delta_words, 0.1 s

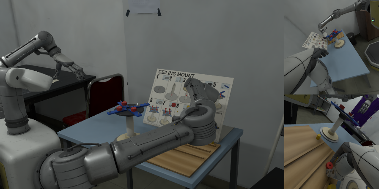R 149 587 1153, 0 100 0, -92 0 39, 12, tips 15 32 134, 16 73 136, 7 47 80, -11 43 71. L -412 377 1430, 0 100 0, -93 0 38, 104, tips 6 35 118, 25 -136 118, 7 -137 118, -12 -138 114. Base. Camera 611, -1 31 95, 100 5 0

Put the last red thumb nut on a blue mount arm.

R right 1 down 1 tipaway 0 close 5t501503501i501494500m500501500r500500500 L right 0t500500500m500500500r500500500 B500500500
